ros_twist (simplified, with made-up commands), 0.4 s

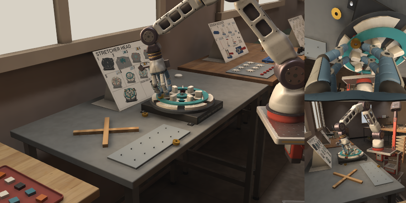R 825 -27 107, -23 6 -97, -20 -98 -1, 32, tips 19 -24 147, 18 24 146, -18 23 146, -18 -24 146. Base. Camera 771 1427 584, 7 -94 -34, -100 -7 -2

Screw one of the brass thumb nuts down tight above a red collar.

twist: {linear: {x: 0.000, y: 0.000, z: -0.027}, angular: {x: 0.00, y: 0.00, z: 0.00}}
gripper: {position: 0.031}
thumb: {thumb_x: 0.000, thumb_y: 0.000, thumb_z: 0.000}
index: {index_x: 0.000, index_y: 0.000, index_z: 0.000}
middle: {middle_x: 0.000, middle_y: 0.000, middle_z: 0.000}
ring: {ring_x: 0.000, ring_y: 0.000, ring_z: 0.000}
cmd_vel: {linear: {x: 0.000, y: 0.000}, angular: {z: 0.000}}
